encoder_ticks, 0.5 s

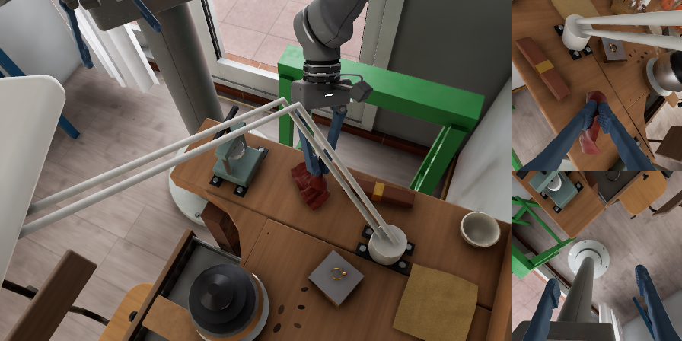R joints 111 33 -74 124 -104 127 -140, 327 -94 241, 0 0 -100, 20 -98 0, 124. L joints 104 49 -112 111 -128 53 66, 630 161 72, 57 -29 -77, -1 -94 34, 2. Camera 952 -9 731, -48 8 -87, 36 93 -11
3309,2429,1206,3464,861,3490,460,124,3234,2601,777,3308,592,2655,2803,2

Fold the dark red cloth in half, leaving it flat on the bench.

3309,2429,1206,3464,861,3490,460,124,3234,2601,777,3308,591,2655,2803,0
